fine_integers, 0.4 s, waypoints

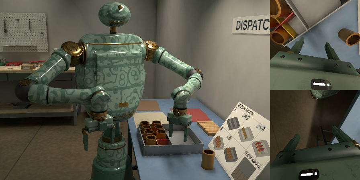R 352 -239 156, 0 0 -100, 0 100 0, 110. L 416 154 123, -1 -1 -100, 95 30 -1, 72. Base. Camera 1225 -625 634, -82 53 -24, 54 84 1
35190,-23858,15570,5,31388,-10,11000,41647,15426,12274,-18533,-25342,150,7196,0,0,0

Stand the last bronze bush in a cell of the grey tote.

35192,-23860,15570,6,31390,-8,11000,54440,22443,11851,-18501,-25299,41,7596,0,0,0
